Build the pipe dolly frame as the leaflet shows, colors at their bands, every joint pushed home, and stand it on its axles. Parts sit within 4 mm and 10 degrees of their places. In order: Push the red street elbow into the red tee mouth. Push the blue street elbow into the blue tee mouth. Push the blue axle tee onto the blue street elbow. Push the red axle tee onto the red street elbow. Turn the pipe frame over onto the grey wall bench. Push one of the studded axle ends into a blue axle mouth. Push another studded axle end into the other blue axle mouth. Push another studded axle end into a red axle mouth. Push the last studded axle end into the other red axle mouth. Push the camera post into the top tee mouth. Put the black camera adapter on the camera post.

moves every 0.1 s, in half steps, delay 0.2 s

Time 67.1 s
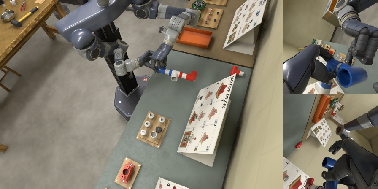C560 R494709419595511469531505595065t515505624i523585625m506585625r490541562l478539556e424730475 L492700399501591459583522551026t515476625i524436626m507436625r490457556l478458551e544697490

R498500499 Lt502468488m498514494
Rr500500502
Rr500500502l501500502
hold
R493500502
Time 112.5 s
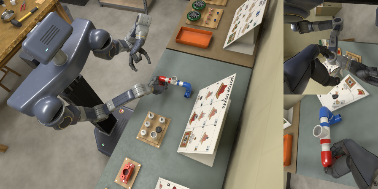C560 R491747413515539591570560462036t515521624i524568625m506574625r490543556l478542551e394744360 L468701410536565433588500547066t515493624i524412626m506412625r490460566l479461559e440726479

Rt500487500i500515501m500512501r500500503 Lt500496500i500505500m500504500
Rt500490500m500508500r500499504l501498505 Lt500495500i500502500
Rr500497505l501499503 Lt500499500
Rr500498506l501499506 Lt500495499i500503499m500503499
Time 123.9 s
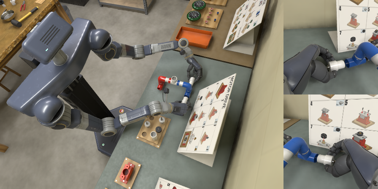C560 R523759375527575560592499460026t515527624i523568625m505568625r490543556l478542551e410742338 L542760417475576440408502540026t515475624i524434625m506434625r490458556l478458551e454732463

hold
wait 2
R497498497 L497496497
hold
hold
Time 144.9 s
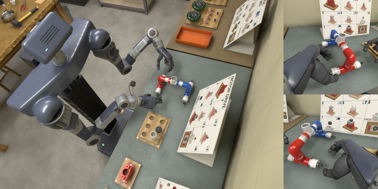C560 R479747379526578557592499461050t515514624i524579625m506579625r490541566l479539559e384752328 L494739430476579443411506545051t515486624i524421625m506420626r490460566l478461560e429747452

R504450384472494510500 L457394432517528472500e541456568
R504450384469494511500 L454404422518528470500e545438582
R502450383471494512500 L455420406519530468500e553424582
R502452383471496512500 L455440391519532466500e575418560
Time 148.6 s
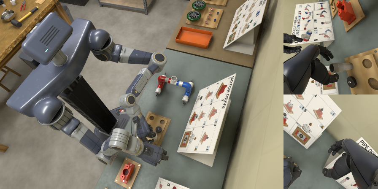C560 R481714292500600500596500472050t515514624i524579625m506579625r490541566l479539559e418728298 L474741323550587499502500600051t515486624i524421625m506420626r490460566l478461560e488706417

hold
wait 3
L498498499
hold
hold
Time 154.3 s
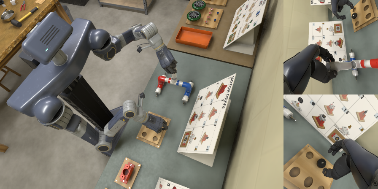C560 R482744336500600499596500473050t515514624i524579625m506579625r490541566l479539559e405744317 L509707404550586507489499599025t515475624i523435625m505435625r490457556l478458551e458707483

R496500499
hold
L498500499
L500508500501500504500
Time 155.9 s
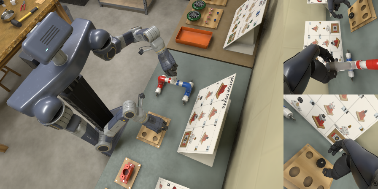C560 R482744335500600499596500473050t515514624i524579625m506579625r490541566l479539559e405744317 L509713404546588507489498599026t515475624i523435625m505435625r490457556l478458551e456710482

L498510499
L496512501t501469489m501518492
L496510501
L498508499
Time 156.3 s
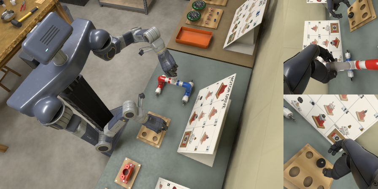C560 R482744335500600499596500473050t515514624i524579625m506579625r490541566l479539559e405744317 L509715404547588507489498599026t514476624i523435625m506435625r490457556l478458551e455712482

L498508499
hold
hold
L498502499
L498496499
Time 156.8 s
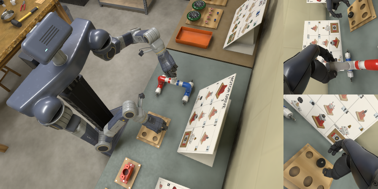C560 R482744335500600499596500473050t515514624i524579625m506579625r490541566l479539559e405744317 L509716404547588507489498599026t514476624i523436625m507435625r490457556l478458551e454713481

L498492499
L497488501
hold
L494492498
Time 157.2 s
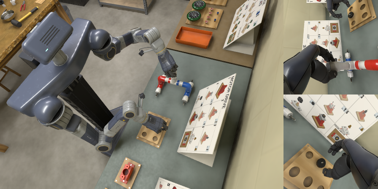C560 R482744335499600499596500473050t515514624i524579625m506579625r490541566l479539559e405744317 L510715404546588507489498599026t514476624i523436625m507435625r490457556l478458551e455712482

hold
hold
hold
hold
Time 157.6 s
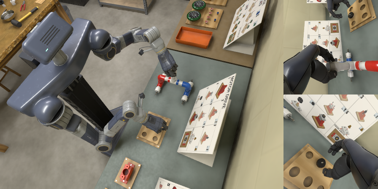C560 R482743335500600499596500473050t515514624i524579625m506579625r490541566l479539559e405744317 L509714404546588507489498599026t514476624i523436625m507435625r490457556l478458551e456711482

hold
hold
Lt503468489i498515495
hold
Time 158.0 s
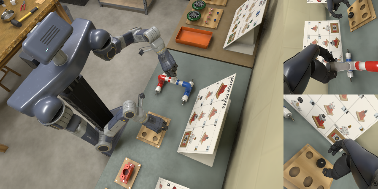C560 R482744335500600499596500473050t515514624i524579625m506579625r490541566l479539559e405744317 L510714404546588507489498599026t514476624i523436625m507435625r490457556l478458551e456711482

hold
hold
hold
hold
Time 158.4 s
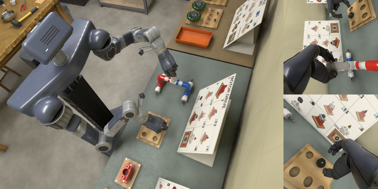C560 R482744335500600499596500473050t515514624i524579625m506579625r490541566l479539559e405744317 L509714404546588507489498599026t515476624i524436625m507435625r490457556l478458551e456711482

hold
L496498499
L496500499
L496500499
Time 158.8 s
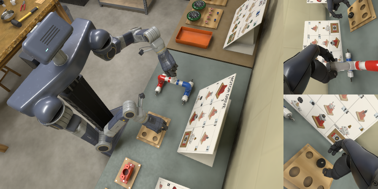C560 R482744335500600499596500473050t515514624i524579625m506579625r490541566l479539559e405744317 L510714404546588507489498599026t515476624i524436625m507435625r490457556l478458551e456712482

L496500499
hold
hold
R498516499501502498500 Lt502475493i498511497m498514494
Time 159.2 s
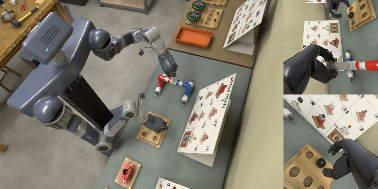C560 R482744335500600499596500473050t515514624i524579625m506579625r490541566l479539559e405744317 L510715404547588507489498599026t515476624i524436625m507435625r490457556l478458551e455712481

R497536501 Lt501491498i499504499m499505498
R497548501 Lt500501500i500499500m500499500
R498552499500502500500 Lt500502500i500498500m501498500
R496544499 Lt500502500i500497500m501497500
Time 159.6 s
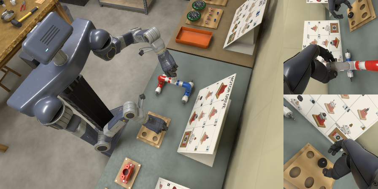C560 R482749336500600500596500472050t515514624i524579625m506579625r490541566l479539559e400747318 L509715404546588507489498599028t515477624i524436625m506434625r490457556l478458551e455712481

R496530499 Lt500503500i500496500m501496500
R498514499 Lt500509500i500488500m500489500r500502503l501502502
Lt500508500i500488500m499489500r500503504l500501503
Lt500504500r500502506l500502506
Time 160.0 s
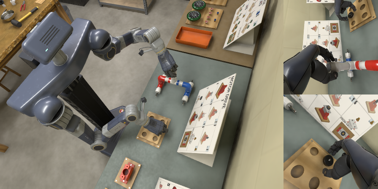C560 R482757335500600500596500471050t515514624i524579625m506579625r490541566l479539559e395749320 L509715404547588507489498599036t515481625i524431625m508430626r490457556l478458551e455712481

Ll500500504
R496498499t500504500i500496500m500496500 Lt500499500l500500502
Rt500505500i500495500m500495500 Lr500500502l501500502
Rt500505500i500495500m500495500 Lr500500502l500500502
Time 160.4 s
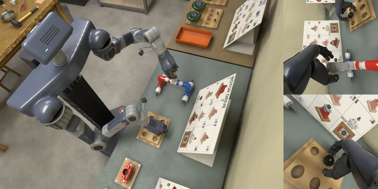C560 R482757336500600500596500471050t515514624i524579625m506579625r490541566l479539559e395749320 L509715404547588507489498599052t515487625i524420625m507420626r490460563l478460557e455712481

Rt499504500i500495500m500495500 Lr500500502
Rt499504500i500495500m500496500 Lr500500502l500500501
Rt500504500i500495500m500496500 Ll501501501
Rt500504500i500495500m500496500
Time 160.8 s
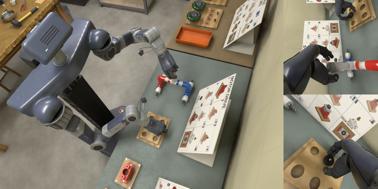C560 R482757336500600500596500471037t515520624i524572625m506572625r490541566l479539559e395749320 L509715404547588507489498599051t515486625i524420625m507420626r490460565l478460559e455712481

Rt500505500i500495500m500496500
Rt500505499i500497499m500498499
Rt501517495i499492497m500493497r500500498l500501498
Rt503528490i498486495m499488495r500500497l501500497
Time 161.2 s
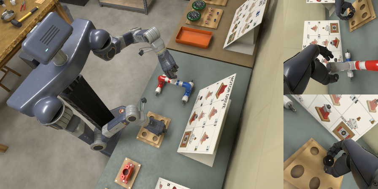C560 R482757335500600500596500471031t515523625i524568626m506569625r490541566l479539559e395749320 L509715404547588507489498599051t515486625i524420625m507420626r490460566l479461560e455712481

Rt503531489i498484496m499486495r500500497l501500497
Rt503531489i498483495m499485494r500500497l501501497
Rt503530489r500500497l501500498
Rr500500497l500500498
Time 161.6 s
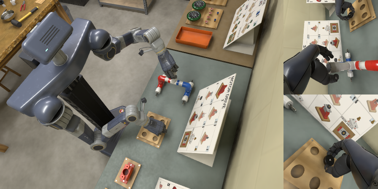C560 R482758336500600500596500471027t515526624i524568625m505568625r490540562l479539556e395749320 L509715404547588507489498599051t515486625i524420625m507420626r490460566l479461560e455712481

Rr500501497l500500498
hold
R498496499i497483495r500501497l500501498 L496496499
R498478499 L488482498
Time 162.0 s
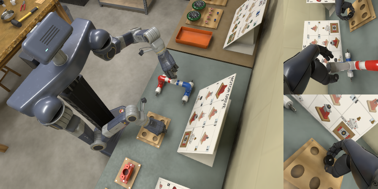C560 R482758336500600500596500471027t515526624i525567625m505568625r490541559l479540553e395749320 L509715404547588507489498599051t515486625i524420625m507420626r490460566l479461560e455712481

R501456504 L479464500e512470508
R508438526501496498500r499501499l500501499 L479442508e515456513
R517426552500492500500 L484428524e512452514
R527420572500490500500 L504430552e498460518
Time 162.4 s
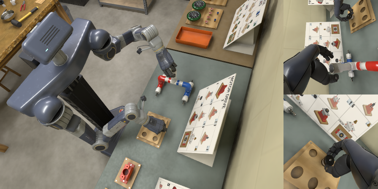C560 R483749338501600500596499472027t515526624i524568625m505568625r490542556l478541551e402746319 L506708405547588507489498599051t515486625i524420625m507420626r490460566l479461560e457706483

R532418584500486500500 L527442578e485472520
R534420591500484500500 L539468594e473496519
R535424593500482500500 L542496598e471510512
R533424593500480500500 L539518586e470520507
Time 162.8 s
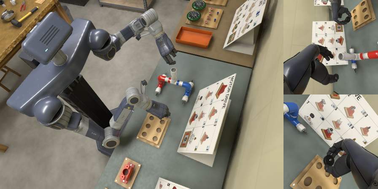C560 R490732356500600499598500482027t515526624i524568625m505568625r490542556l478541551e422734323 L511696421547588507489498599051t515486625i524420625m507420626r490460566l479461560e454701488

R533424593503480499500 L534530572e473524504
R535426593503482499500 L523530552
R535428593501482498500 L514522534
R533428593501482498500 L505510518
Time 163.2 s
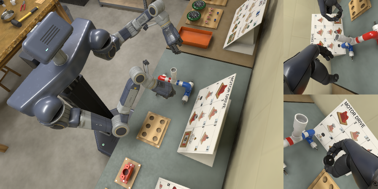C560 R499715377500600499600500496027t515526624i524568625m505568625r490542556l478541551e437718334 L519701437546588506490498599051t515486625i524420625m507420626r490460566l479461560e448706489

R533430593501484498500
R533438588501488498500
R529454579501490498500
R520488550
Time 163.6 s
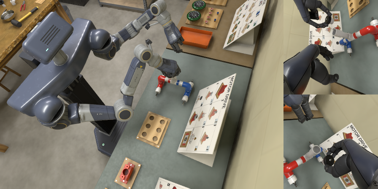C560 R507701398500600499600500508027t515526624i524568625m505568625r490542556l478541551e443699349 L520703440546588507489498599051t515486625i524420625m507420626r490460566l479461560e447707489

R508516521
R503518505
hold
R497500497
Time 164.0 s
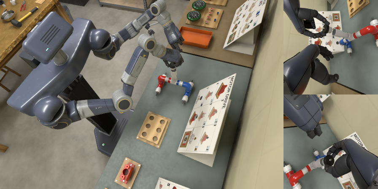C560 R510701406500600499599500511027t515526624i524568625m505568625r490542556l478541551e443695354 L520703440546588507489498599051t515486625i524420625m507420626r490460566l479461560e447707489

hold
R496500499
R499508497504502499500
R501516496509504499500
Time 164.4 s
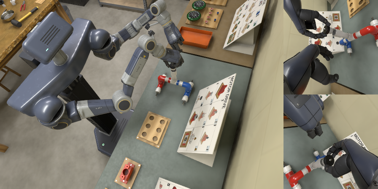C560 R510701405501600499599500511027t515526624i524568625m505568625r490542556l478541551e443696353 L520703440547588507489498599051t515486625i524420625m507420626r490460566l479461560e447707489

R499514496
R499510497
R496510499
R496510501
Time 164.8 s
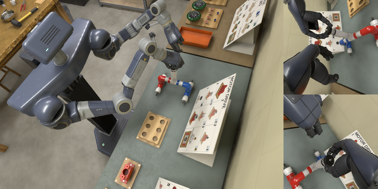C560 R510704405501600503600499509027t515526624i524568625m505568625r490542556l478541551e442699352 L520703439546588507489498599051t515486625i524420625m507420626r490460566l479461560e447707489

R496510499
R496510499i497482494m501485495r500501500
hold
hold
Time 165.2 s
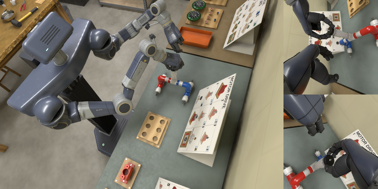C560 R510707405501600503600499509027t515526624i524568625m506568625r490542556l478541551e442701352 L520703440546588507489498599051t515486625i524420625m507420626r490460566l479461560e447707489

hold
R498506499
R498512499
R496512499
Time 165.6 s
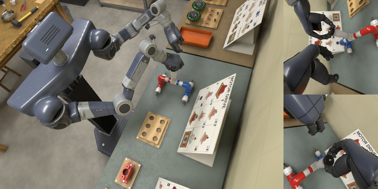C560 R510708405501600503600499509027t515525624i524568625m507568625r490543556l478541551e442701352 L520703440547588507489498599051t515486625i524420625m507420626r490460566l479461560e447707489

R496508499500500500500
R496510499
R496512499
hold
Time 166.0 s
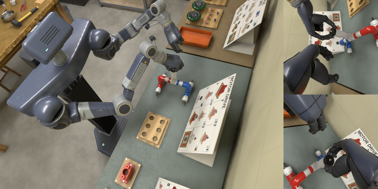C560 R510709405501600503600498509027t515526624i524568625m507568625r490543556l478541551e441702351 L520703440547588507489498599051t515486625i524420625m507420626r490460566l479461560e447707489

hold
R496504499
R496498499
R496494499
R496490499
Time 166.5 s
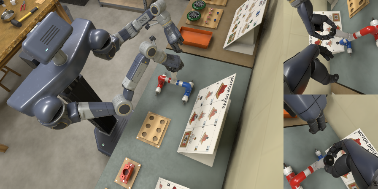C560 R510709405501600503600499509027t515525624i524567625m507568625r490543556l478541551e441702352 L520703440546588507489498599051t515486625i524420625m507420626r490460566l479461560e447707489

R496490499
hold
hold
hold
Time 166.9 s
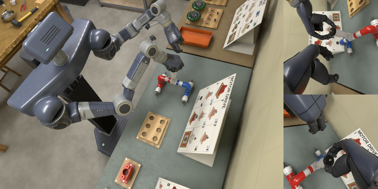C560 R510709405500600503600499509028t515525624i524567625m507568625r490543556l478541551e441702352 L520703440546588507489498599051t515486625i524420625m507420626r490460566l479461560e447707489

hold
hold
R496496499
R496498499
R496500499
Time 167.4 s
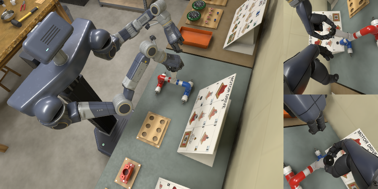C560 R510708405501600503600499509028t515525624i524567625m507568625r490543556l478541551e442702352 L520703440546588507489498599051t515486625i524420625m507420626r490460566l479461560e447707489

hold
hold
hold
Rt502516496i499491497m499492497
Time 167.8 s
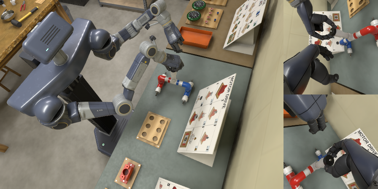C560 R510709405501600503600499509030t515523624i524568626m507569625r490543556l478541551e441702352 L520703440546588507489498599051t515486625i524420625m507420626r490460566l479461560e447707489

Rt500501500i500499500m500499500
Rt500499500i500502500m500501500
Rt500498500i500503500m501503500
Rt500497500i500504500m500504500
Rt500493500i500507500m500507500r500499502l500499501
Rt500491500i499508500m500508500r500500504l501497503
Rt500494500m500506500r500499504l501498505
Ri500503500
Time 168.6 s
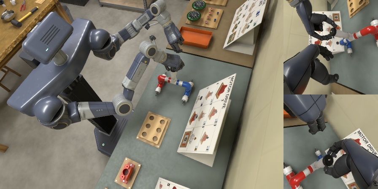C560 R510708405501600503600499509042t515518624i524575626m507575625r490542557l478541552e441702352 L520703440547588507489498599051t515486625i524420625m507420626r490460566l479461560e447707489

Rr500497504
Rr500498505l500500502
Rr500499503
Rr500500502l500500502
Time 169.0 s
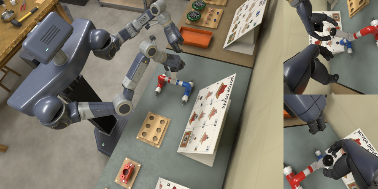C560 R510708405501600503600499509051t515514624i524579626m507580625r490540563l479539556e441702352 L520703440546588507489498599051t515486625i524420625m507420626r490460566l479461560e447707489

hold
Rl501500502
hold
R496488499
R497470497
R488450492e509470497
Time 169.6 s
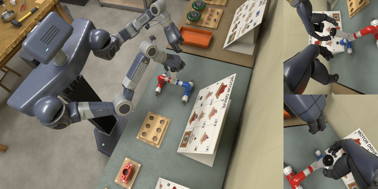C560 R510708405501600503600499509051t515514624i524579626m507580625r490540566l479539559e442701352 L520703440547588507489498599051t515486625i524420625m507420626r490460566l479461560e447707489

R471436480
R452444466
R436468452
R435488454
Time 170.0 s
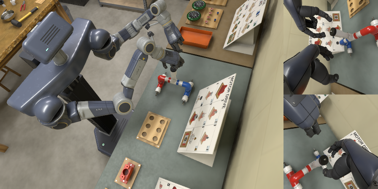C560 R506697402501600503600499509051t515514624i524579626m507580625r490540566l479539560e443697350 L520703440546588507489498599051t515486625i524420625m507420626r490460566l479461560e447707489

R447498462
R467500477
R484500491
hold
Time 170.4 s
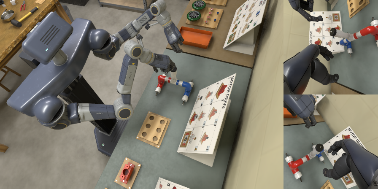C560 R495695393502600503600498509051t515514624i524579626m507580625r490540566l479539560e443703345 L520703439547588507489498599051t515486625i524420625m507420626r490460566l479461560e447707489

hold
hold
hold
hold
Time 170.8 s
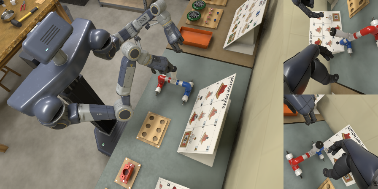C560 R494695393501600503600499509051t515514624i524579626m507580625r490540566l479539560e443703345 L520703440546588507489498599051t515486625i524420625m507420626r490460566l479461560e447707489

hold
hold
hold
hold
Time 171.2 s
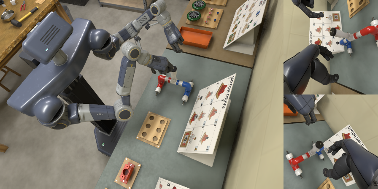C560 R494695393501600503600499509051t515514624i524579626m507580625r490540566l479539560e443703345 L520703440547588507489498599051t515486625i524420625m507420626r490460566l479461560e447707489

hold
hold
hold
hold
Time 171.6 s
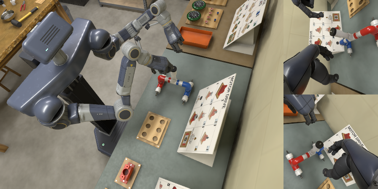C560 R494695393501600503600499509051t515514624i524579626m507580625r490540566l479539560e443703345 L520703440547588507489498599051t515486625i524420625m507420626r490460566l479461560e447707489

done
